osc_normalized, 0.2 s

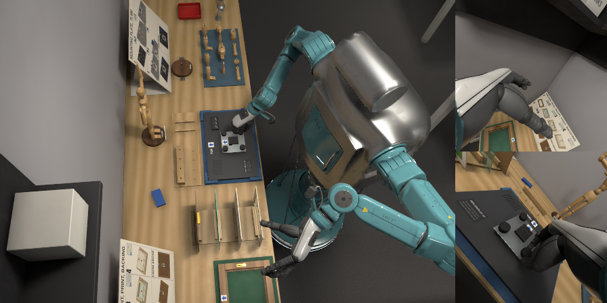R 288 -289 55, -2 0 -100, 100 -9 -2, 12, tips 15 28 124, 15 66 125, 7 44 70. L 510 309 609, 79 -37 -49, -37 -92 11, 96, tips 15 12 123, 21 -106 124, 4 -106 125. Base. Camera 705 472 1591, -19 -40 -90, -92 38 3

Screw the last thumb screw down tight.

[0.000, 0.000, 0.000, 0.000, 0.000, 0.000, 0.66, -0.028, -0.004, 0.001, 0.021, 0.009, 0.002, 0.000, 0.000, 0.000, 0.000, 0.000, 0.000, 0.000, 0.000, 0.000, -1.00, 0.000, 0.000, 0.000, 0.000, 0.000, 0.000, 0.000, 0.000, 0.000, 0.000, 0.000, 0.000]
